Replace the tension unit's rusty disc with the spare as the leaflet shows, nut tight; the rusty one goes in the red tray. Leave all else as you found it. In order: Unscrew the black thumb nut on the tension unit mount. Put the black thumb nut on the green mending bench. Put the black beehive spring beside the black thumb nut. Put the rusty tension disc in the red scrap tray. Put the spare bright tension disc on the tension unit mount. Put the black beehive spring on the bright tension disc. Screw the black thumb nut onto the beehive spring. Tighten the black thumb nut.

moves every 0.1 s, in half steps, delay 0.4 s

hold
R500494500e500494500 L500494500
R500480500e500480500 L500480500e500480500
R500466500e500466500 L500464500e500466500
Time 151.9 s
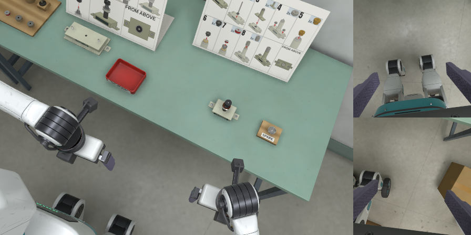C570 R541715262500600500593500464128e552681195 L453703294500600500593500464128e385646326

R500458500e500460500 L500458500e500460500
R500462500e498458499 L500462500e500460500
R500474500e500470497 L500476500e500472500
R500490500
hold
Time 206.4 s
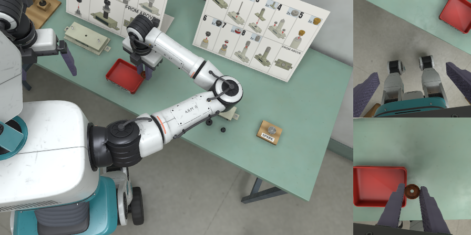C570 R483742382500600499580500440029e544686339 L422693352500600500599500513128e347636348

R496520502
hold
R500500500
hold
R500502500
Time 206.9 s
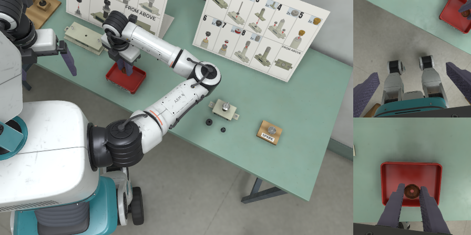C570 R468748387500600500580500440029e533692351 L422693352500600500599500513128e347636348

R500512500
R500526500
R500540500
R500546500
R501540498
R500528500
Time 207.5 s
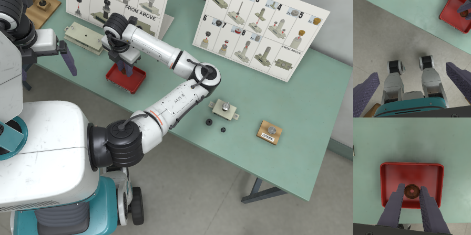C570 R468749387500600500580500440029e533692351 L422693352500600500599500513128e347636348

R500516500
R500508500500500500510
R500502500500500500509
hold
hold
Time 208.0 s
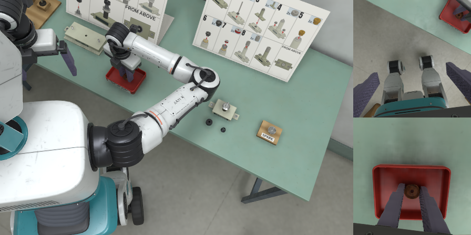C570 R468759387500600500580500440029e533696349 L422693352500600500599500513128e347636348

hold
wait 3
R500482500
R502462501
R507444498
R516436492500502500518
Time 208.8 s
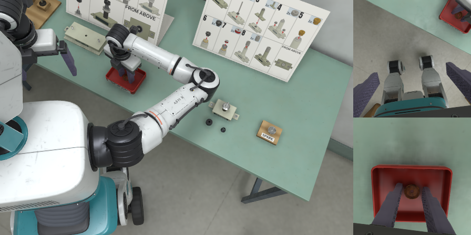C570 R468760387500600500580500440038e533696349 L422693352500600500599500513128e347636348

R540450483500506500500
R565470474500508500500
R584482465498510499500
R593488463498512499500
R596490459500512500500
